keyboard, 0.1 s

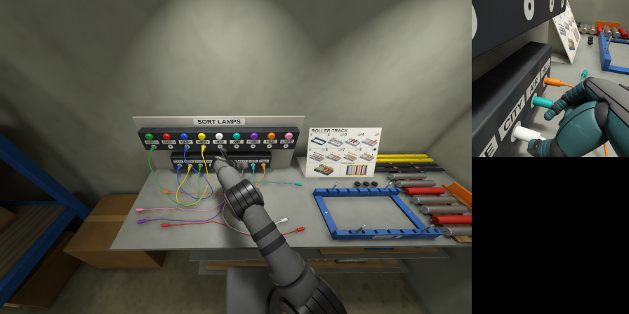R 38 626 628, 4 76 65, 100 1 -7, 17, tips 13 19 104, 13 60 105, 5 37 62. Base. Head 0 42. Camera 740, 0 66 75, 100 0 0

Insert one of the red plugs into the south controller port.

> d7 r4 s8 k1 q2 l1
